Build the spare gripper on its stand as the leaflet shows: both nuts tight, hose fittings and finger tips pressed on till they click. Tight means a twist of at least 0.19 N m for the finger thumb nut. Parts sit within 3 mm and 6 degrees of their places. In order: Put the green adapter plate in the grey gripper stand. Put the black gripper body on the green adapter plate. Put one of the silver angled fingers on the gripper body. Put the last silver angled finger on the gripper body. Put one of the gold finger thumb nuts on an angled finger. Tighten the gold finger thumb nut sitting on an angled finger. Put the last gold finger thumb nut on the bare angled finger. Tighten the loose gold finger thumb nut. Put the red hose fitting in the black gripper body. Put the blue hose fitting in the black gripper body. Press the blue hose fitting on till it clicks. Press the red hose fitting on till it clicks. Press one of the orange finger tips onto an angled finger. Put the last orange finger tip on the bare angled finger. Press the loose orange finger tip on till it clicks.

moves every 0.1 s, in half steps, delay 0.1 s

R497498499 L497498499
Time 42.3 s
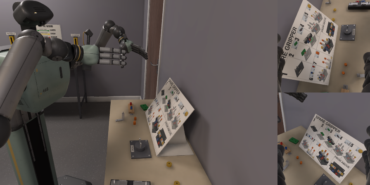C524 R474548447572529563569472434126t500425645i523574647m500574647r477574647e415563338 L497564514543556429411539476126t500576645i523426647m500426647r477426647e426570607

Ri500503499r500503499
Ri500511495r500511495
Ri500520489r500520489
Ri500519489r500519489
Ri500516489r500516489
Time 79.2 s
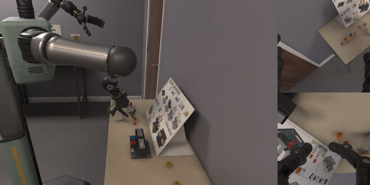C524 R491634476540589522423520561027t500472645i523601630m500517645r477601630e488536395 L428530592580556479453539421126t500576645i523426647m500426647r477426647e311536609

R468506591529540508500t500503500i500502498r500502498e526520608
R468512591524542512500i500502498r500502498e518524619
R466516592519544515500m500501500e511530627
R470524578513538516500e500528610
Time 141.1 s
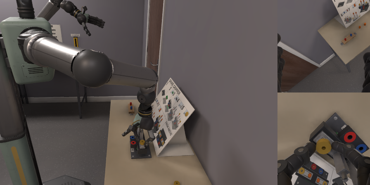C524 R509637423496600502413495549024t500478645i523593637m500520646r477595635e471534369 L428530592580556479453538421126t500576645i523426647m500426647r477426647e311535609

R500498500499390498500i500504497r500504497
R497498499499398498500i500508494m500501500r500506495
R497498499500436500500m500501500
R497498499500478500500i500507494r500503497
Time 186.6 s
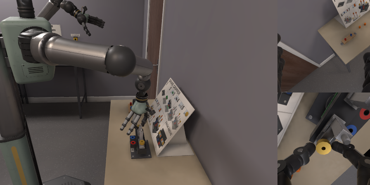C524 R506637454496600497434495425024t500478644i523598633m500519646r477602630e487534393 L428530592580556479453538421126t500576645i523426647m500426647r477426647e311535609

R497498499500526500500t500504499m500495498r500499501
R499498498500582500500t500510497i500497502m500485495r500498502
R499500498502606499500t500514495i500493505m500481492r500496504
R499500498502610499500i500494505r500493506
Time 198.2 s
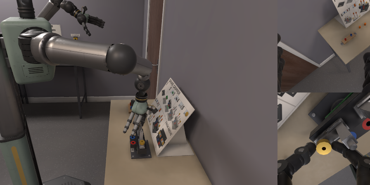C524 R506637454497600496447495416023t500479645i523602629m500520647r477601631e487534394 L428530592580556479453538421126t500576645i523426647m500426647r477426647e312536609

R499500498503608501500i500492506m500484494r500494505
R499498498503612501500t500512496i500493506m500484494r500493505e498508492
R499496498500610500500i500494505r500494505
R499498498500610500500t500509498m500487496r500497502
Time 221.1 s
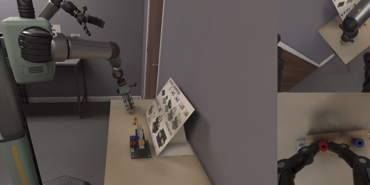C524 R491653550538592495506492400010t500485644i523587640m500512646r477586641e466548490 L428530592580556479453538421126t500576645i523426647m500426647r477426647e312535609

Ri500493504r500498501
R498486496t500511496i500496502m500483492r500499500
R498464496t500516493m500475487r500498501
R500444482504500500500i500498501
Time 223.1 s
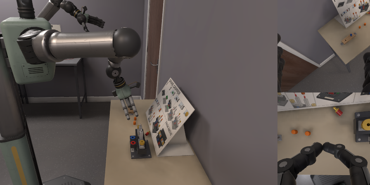C524 R495621473538592512511508401000t500489643i523599632m500505645r477599633e490523405 L428530592580556479453538421126t500576645i523426647m500426647r477426647e312536609

R504504411494502501500t500501500i500503498m500499500e465504419
R500504453t500500501i500498502m500501501r500503498e483502462
Rt500500501i500501499m500504502r500507494
Ri500501499r500504496
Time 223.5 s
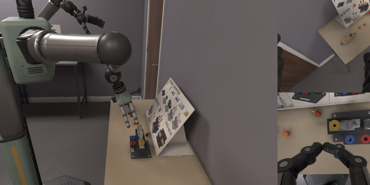C524 R496622459538592509510506401000t500489644i523600631m500505645r477599633e483525387 L428529591580556479453539421126t500576645i523426647m500426647r477426647e311536609

Rr500503497
Rr500501499
Rm500501500
Rt500499500m500501500
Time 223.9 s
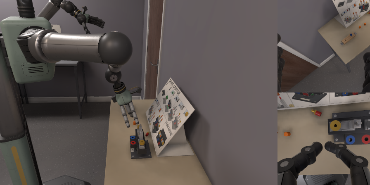C524 R496622459538592508510505401002t500489645i523602629m500509647r477603629e484525388 L428530592580556479453538421126t500576645i523426647m500426647r477426647e311535609

Rt500489504m500511503
Rt500468507m500532506
Rt500448503m500552502
Rt500449497m500552496
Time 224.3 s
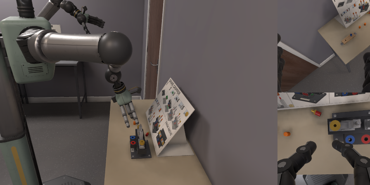C524 R496622459538592509510505401040t500472651i523602629m500530652r477603629e484525388 L428530592580556479453538421126t500576645i523426647m500426647r477426647e311535609

Rt500464494
Rt500478494m500517495
hold
hold
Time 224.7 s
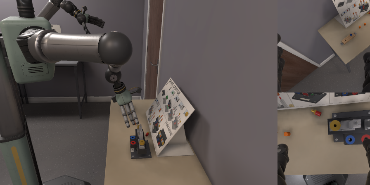C524 R496622459538592509510505401126t500428647i523602629m500572647r477603629e484525388 L428530592580556479453538421126t500576645i523426647m500426647r477426647e311535609

Rt500499499m500499500
Rt500504499m500495500
Rt500508499m500491500
Rt500510499m500490499
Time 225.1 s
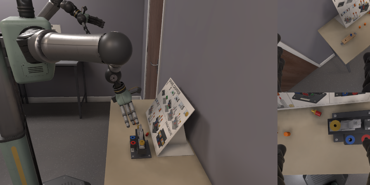C524 R496622459538592509510505401123t500429646i523602629m500569647r477603629e484525388 L428530592580556479453538421126t500576645i523426647m500426647r477426647e311535609

Rt500510499m500490499
Rt500509500m500490500
Rt500507500m500490500
Rt500506500m500489500
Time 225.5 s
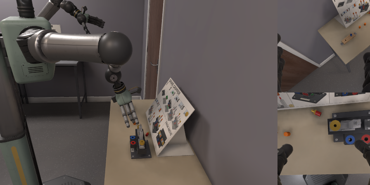C524 R496622459538592509510505401099t500440645i523602629m500556647r477603629e484525388 L428530592580556479453538421126t500576645i523426647m500426647r477426647e311535609

Rt500506500m500495500
Rt500507500m500495500
Rt500508500m500496500
Rt500501500m500492500r500499501
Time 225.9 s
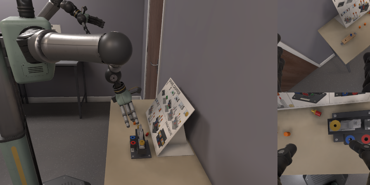C524 R496622459538592509510505401084t500447645i523602629m500548647r477603629e484525388 L428530592580556479453538421126t500576645i523426647m500426647r477426647e311535609

Rt500515500i500496504m500471496r500496504
Rt500499500i500501500m500501500r500499500
Rt500501499m500508500r500501499
Rt500499499m500514501
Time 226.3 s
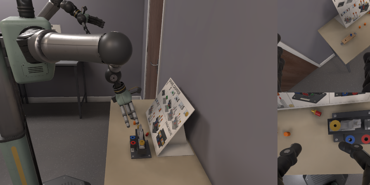C524 R496622459538592509510505401065t500453646i523602630m500536646r477600631e484525388 L428530592580556479453538421126t500576645i523426647m500426647r477426647e311535609

hold
Rt500501500
hold
hold
R504492500513522498500t500502499m500498498
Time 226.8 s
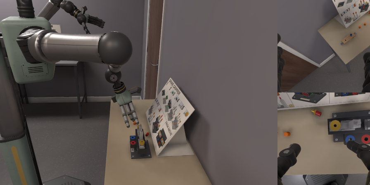C524 R496622459538592509510505401075t500453645i523602630m500545646r477603629e484525388 L428530592580556479453538421126t500576645i523426647m500426647r477426647e311535609

R513488504526546498500t500506495m500494494
R520494508533560499500t500509490m500491490
R524502508536564500500t500510487m500490487
R525510510537564501500t500511488m500490490
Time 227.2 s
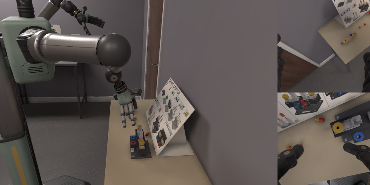C524 R500621461542590512476524406058t500460639i523602630m500536639r477603629e483526386 L428530592580556479453538421126t500576645i523426647m500426647r477426647e311535609

R526514511537564506500t500508492m500491494e497510499
R525516510538564508500t500505496m500497498
R524516508536564509500t500503499m500497500
R522520507534564514500t500503501m500496500
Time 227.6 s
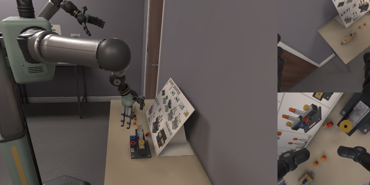C524 R506624463545588514435544438039t500471628i523602630m500528631r477603629e483529385 L428530592580556479453538421126t500576645i523426647m500426647r477426647e311535609

R520520508535564516500t500495505i500501499m500495498r500499501
R520522508533564517500t500503501m500498500r500499500
R519524506530564518500r500499500e507508514
R517524507527564522500i500502498r500501499
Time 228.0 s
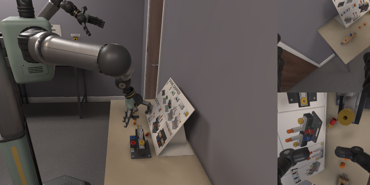C524 R510630465542590515410543489035t500471630i523601631m500524630r477601630e483533386 L428530592580556479453538421126t500576645i523426647m500426647r477426647e311535609

R517522507525564523500
R514526506523566524500r500501500
R513528504520566526500
R513526504516566528500
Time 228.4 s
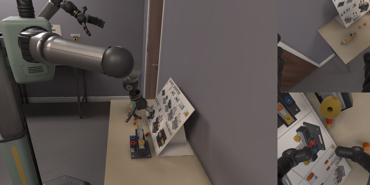C524 R514635467532594513412525541033t500474629i523601631m500524631r477604628e485535390 L428530592580556479453538421126t500576645i523426647m500426647r477426647e311535609

R513526504515568528500e513514529
R513528503511566530500e513514534
R511528503508564529500e513518538
R511540503504554525500e513524543
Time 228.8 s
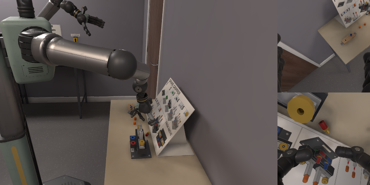C524 R517642468516598509441503581032t500474629i523601631m500524631r477603629e488539396 L428530592580556479453538421126t500576645i523426647m500426647r477426647e311535609

R510554502500542518500e511532544
R507560501499524512500e507532535
R504552500e503526523
R500530500
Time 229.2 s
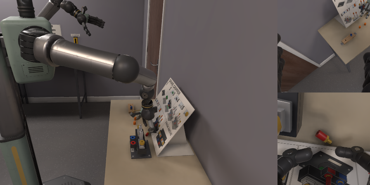C524 R518654469506600506464497593032t500474629i523601631m500524631r477603629e490545404 L428530592580556479453538421126t500576645i523426647m500426647r477426647e311535609

R499508498
hold
hold
R497512499499498498500
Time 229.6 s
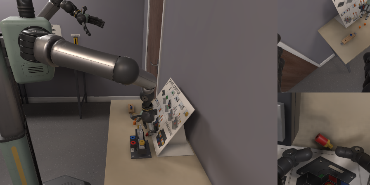C524 R519656469506600506464497593032t500474629i523601631m500524631r477603629e490547405 L428530592580556479453538421126t500576645i523426647m500426647r477426647e311535609

R498526501498496496500
R498528501499496498500
R499522498
R498516496
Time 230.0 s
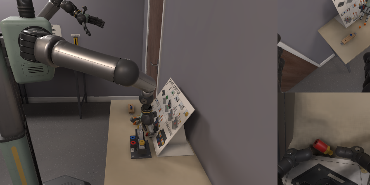C524 R519661469507600505462498592032t500474629i523601631m500524631r477603629e490549407 L428530592580556479453538421126t500576645i523426647m500426647r477426647e311535609

R498512496
hold
hold
Rt500501500i500502498m500498500
Rt500504500m500495500
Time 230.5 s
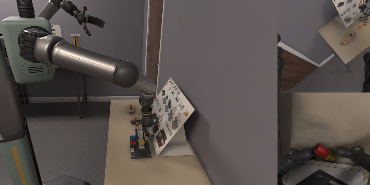C524 R518663469507600505462498592032t500474629i523601631m500524631r477603629e490550407 L428530592580556479453538421126t500576645i523426647m500426647r477426647e311535609

Rm500495500
Rt500504500m500495500
Rt500503500m500495500
Rt500503500m500495500
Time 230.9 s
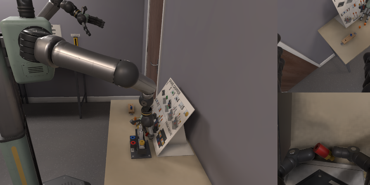C524 R518663469507600505462498592023t500478629i523600631m500519631r477603629e490550407 L428530592580556479453538421126t500576645i523426647m500426647r477426647e311535609

Rt500503500m500495500
Rt500503500m500495500
Rt500504500m500495500
Rt500504500m500499500
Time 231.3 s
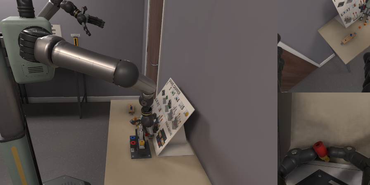C524 R518663469507600505462498592015t500481629i523600631m500513631r477603629e490550407 L428530592580556479453538421126t500576645i523426647m500426647r477426647e311535609

Rt500500499i500502498m500497498
Rt500501498i500499500m500494496r500497502
Rt500503498i500496503m500491495r500493506
Ri500494505m500493496
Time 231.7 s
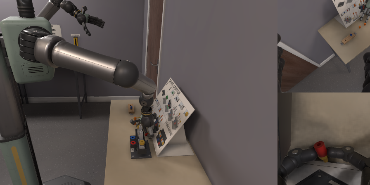C524 R518663469507600506462498592012t500482628i523599633m500511630r477601631e490550407 L428530592580556479453538421126t500576645i523426647m500426647r477426647e311535609

Rt500505498i500493505m500494498r500494505
Rt500506498i500493505m500494498r500494505
R500502496497500499500i500493505r500493505
Rm500492497
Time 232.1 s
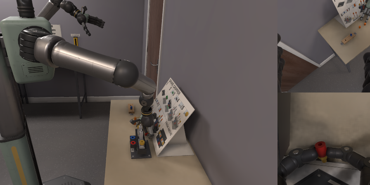C524 R518663469507600506462497592009t500483628i523596635m500510630r477594637e490550407 L428530592580556479453538421126t500576645i523426647m500426647r477426647e311535609

Rt500505498
R500502496
hold
R500498496497498499500
